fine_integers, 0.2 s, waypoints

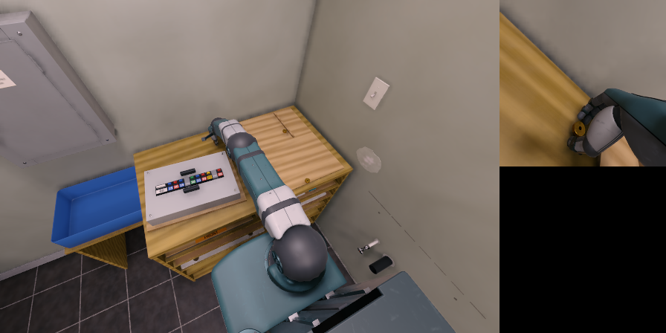R 827 -7 15, 0 -1 -100, 100 -1 0, 36, tips 15 22 124, 21 72 125, 4 73 125. Base. Head -24 54. Camera 7 143 870, 54 -24 -81, -41 -91 0
82734,-738,1526,22287,22023,-150,3586,1531,2155,12391,2097,7209,12500,428,7272,12492,0,0,0,-4262,9405

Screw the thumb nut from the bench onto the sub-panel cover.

82731,-750,1550,22281,22048,-122,2888,1531,2555,12390,2097,6809,12500,428,6872,12492,4,0,4,-4245,9403
